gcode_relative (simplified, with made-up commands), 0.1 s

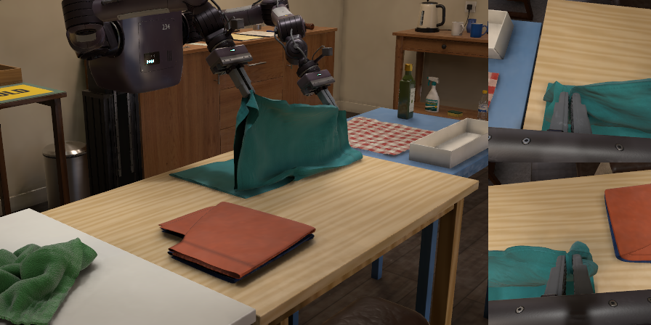R 663 -216 259, 63 -4 -78, -6 -100 0, 9. L 701 145 153, 67 -4 -74, -6 -100 0, 3. Base. Camera 1639 -1479 582, -59 75 -30, 79 61 -1

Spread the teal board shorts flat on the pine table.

T1 G91 G1 X14.5 Y-0.9 Z4.4 A0.0 B0.6 C0.0 S4.7
T2 G91 G1 X7.6 Y-0.5 Z3.1 A0.0 B0.9 C0.0 S0.0
